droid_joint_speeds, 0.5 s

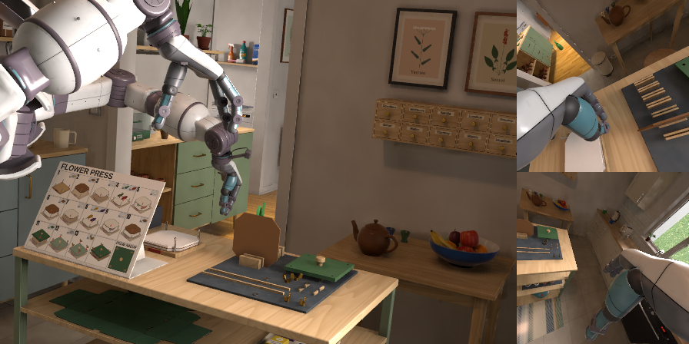R joints 96 105 -40 124 -79 88 -157, 393 -513 532, 1 -1 -100, 100 0 1, 119, tips 21 -14 152, 30 130 154, 6 130 155. L joints 115 47 -111 101 73 -84 108, 711 262 154, -20 -17 -96, -59 -77 26, 0, tips 21 -46 152, 24 -70 155, 9 -55 92. Torso joints 532. Base. Camera 68 -1783 687, 34 92 -18, 94 -33 8

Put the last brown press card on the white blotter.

[0.00, 0.00, 0.01, 0.00, 0.00, 0.01, 0.01, 0.00, 0.000, 0.000, 0.000, 0.000, 0.000, 0.000, 0.000, 0.000, 0.000, 0.11, -0.46, -0.03, -0.07, -0.25, -0.27, 0.40, 1.00, 0.000, 0.000, 0.000, -0.001, -0.005, -0.001, 0.000, 0.000, 0.000, 0.000, 0.000, 0.000, 0.000]
